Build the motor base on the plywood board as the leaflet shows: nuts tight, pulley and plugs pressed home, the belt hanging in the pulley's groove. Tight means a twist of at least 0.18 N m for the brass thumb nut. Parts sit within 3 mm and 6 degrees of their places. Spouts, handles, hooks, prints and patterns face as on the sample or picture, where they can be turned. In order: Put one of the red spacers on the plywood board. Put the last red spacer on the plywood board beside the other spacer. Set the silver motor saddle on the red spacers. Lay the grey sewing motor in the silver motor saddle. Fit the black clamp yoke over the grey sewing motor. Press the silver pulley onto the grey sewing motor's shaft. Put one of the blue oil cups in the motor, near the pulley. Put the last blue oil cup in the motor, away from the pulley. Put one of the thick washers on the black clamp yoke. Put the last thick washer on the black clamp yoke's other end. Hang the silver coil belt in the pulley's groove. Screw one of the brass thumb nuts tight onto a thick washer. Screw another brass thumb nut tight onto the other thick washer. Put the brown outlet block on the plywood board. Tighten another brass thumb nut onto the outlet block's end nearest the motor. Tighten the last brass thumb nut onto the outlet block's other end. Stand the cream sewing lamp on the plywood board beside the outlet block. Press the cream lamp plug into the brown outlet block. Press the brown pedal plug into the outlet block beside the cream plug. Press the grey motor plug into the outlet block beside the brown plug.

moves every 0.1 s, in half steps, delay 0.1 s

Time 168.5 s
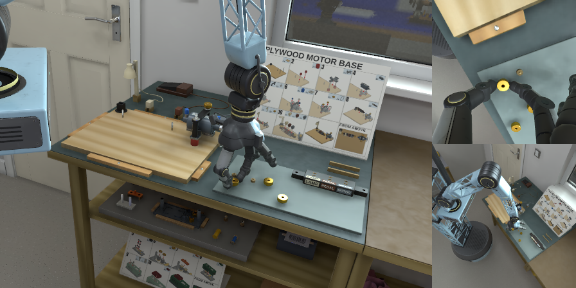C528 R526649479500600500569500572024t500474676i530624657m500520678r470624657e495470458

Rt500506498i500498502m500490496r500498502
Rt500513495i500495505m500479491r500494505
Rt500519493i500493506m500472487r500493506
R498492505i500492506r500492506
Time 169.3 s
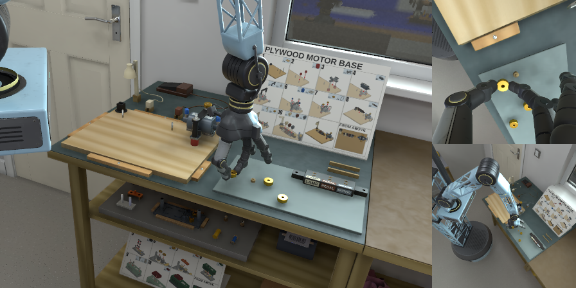C528 R523643484500600500570500571019t500475675i530611668m500518677r470611668e491467458

R454448579500508500500i500492505r500492505
R452448578500508500500i500492505r500492505
R452448578500508500500
R452448580500508500500
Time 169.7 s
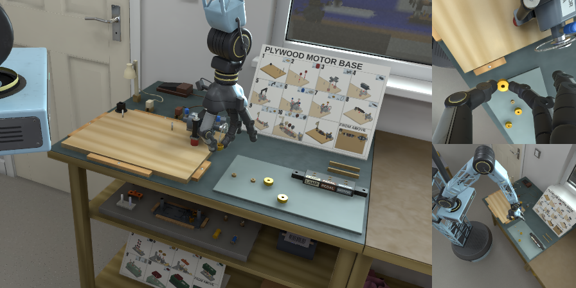C528 R513632500500600500574500567019t500476675i530602674m500518677r470602674e479458467

R452448578501508502500
R453450575501506502500
R455450574500506500500
R462458565500506500500
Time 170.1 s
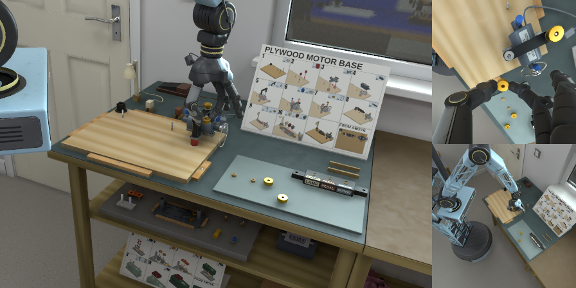C528 R503621517500600500578500563019t500476675i530600675m500518677r470599675e466452473

R472470548
R484482526501502502500
hold
R499498503
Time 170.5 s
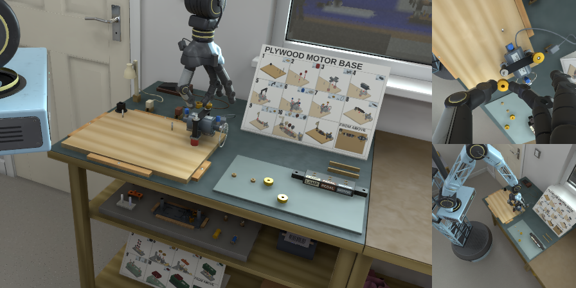C528 R498615526500600500580500561019t500476675i530600675m500518677r470599675e458449477

R500500500500500500500
hold
hold
R500514504502500499500
R497526510
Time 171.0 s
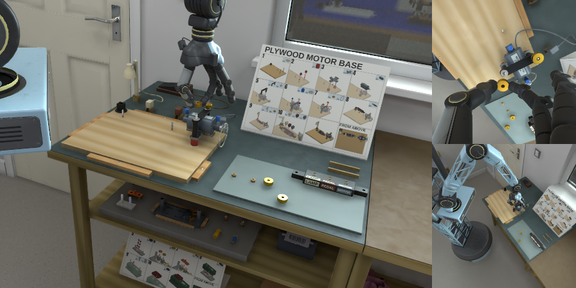C528 R498615526500600500580500561019t500476675i530600675m500518677r470599675e458449477

R497528510502500499500
R498522505
R500518500
R500516500
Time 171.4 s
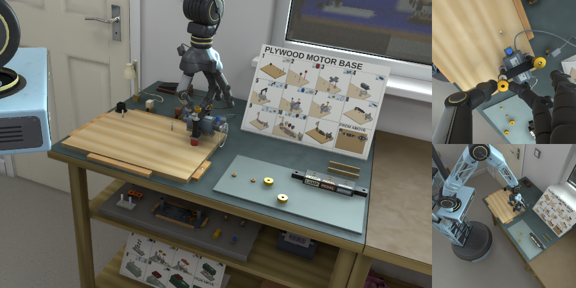C528 R497621528500600501580499561019t500476675i530600675m500518677r470599675e460452480

R500516500
R500516500
hold
hold
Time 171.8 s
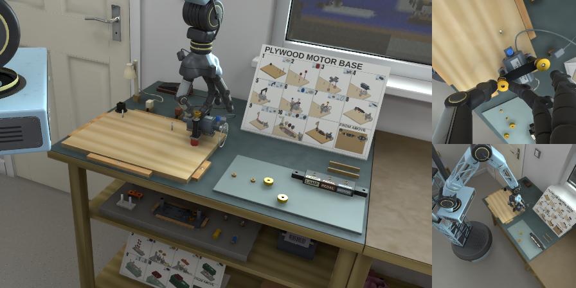C528 R497624528500600501580499561019t500476675i530600675m500518677r470599675e462454482

R500500500
hold
Rt500514495m500480492
Rt500505499m500493498
Rt500499500m500500501
Rm500501500
hold
Rt500499500m500500499
Rm500501499
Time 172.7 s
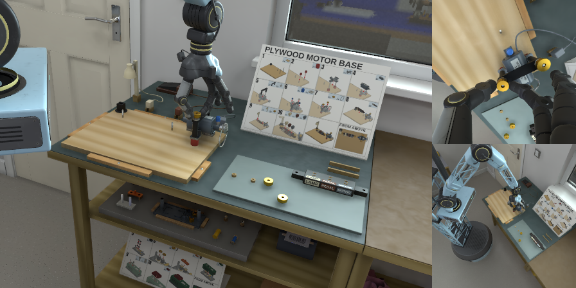C528 R498624528501600501580499561024t500473676i530600675m500520677r470599675e462454482

Rt500498500
Rm500501500
R503492503503500497500
R507484506503500492500t500500499i500508495m500503501r500508495
R502486514t500501500i500512493r500512492
R497494525501500497500m500503500
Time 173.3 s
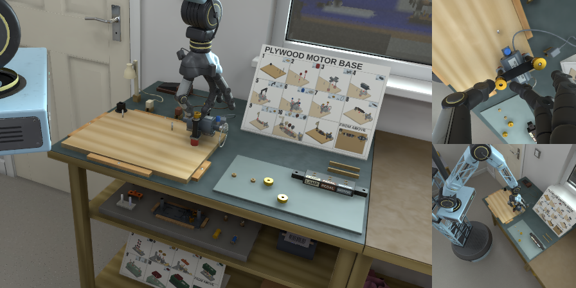C528 R498622529504600503579495560029t500470676i530603672m500522678r470603673e460453482

R501500530t500504500r500506496
R508500531t500505499
R519502525
R528504517t500507498
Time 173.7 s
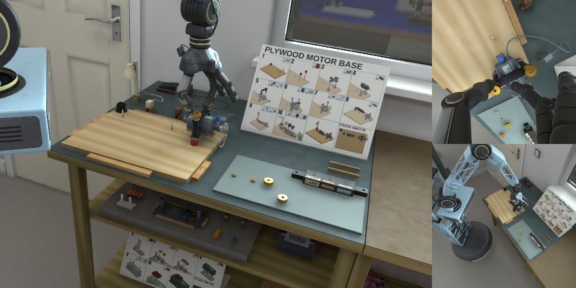C528 R499622534504600503579495561032t500468676i530611668m500524678r470612667e459454484

R532502504t500507498
R536504492t500507498
R534504478
R528504467
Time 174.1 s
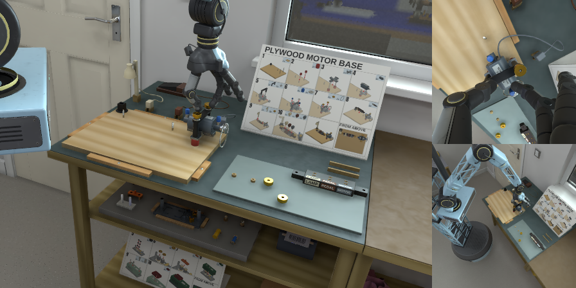C528 R504622536504600503580495560025t500475674i530611668m500524678r470612667e461456485

R511502470t500500501
R500500472t500499501
R489500472t500497501
R481502473t500494502
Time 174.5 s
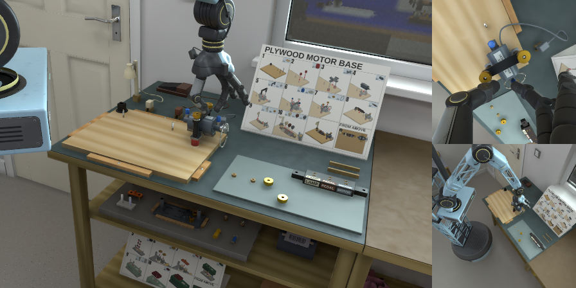C528 R507622530504600503580495560021t500480673i530611668m500524678r470612667e464455481

R471502482t500491503
R465502495t500488504
R464502508t500488504
R467504520t500489503
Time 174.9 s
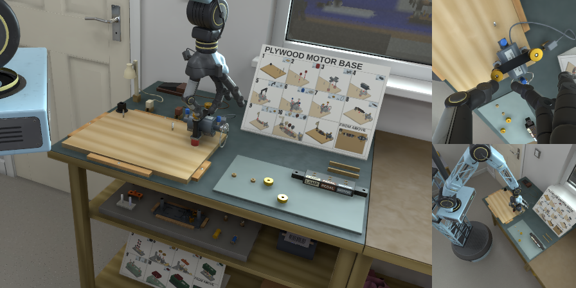C528 R502622526504600503579495561025t500476675i530611668m500524678r470612667e461453480

R477504524
R488506529t500494501
R499502530t500497501
R509500529t500499500
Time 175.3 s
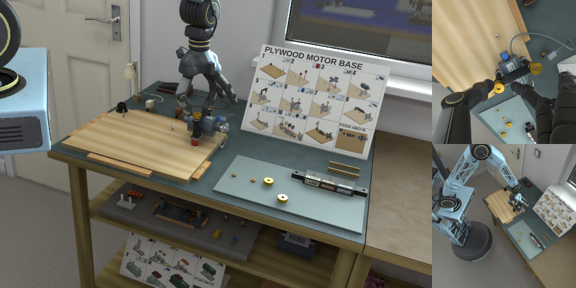C528 R498623532504600503579495561034t500467677i530611668m500524678r470612667e459453483

R517500521t500502500
R524500516t500504499
R531500507t500507499
R536502494t500510498
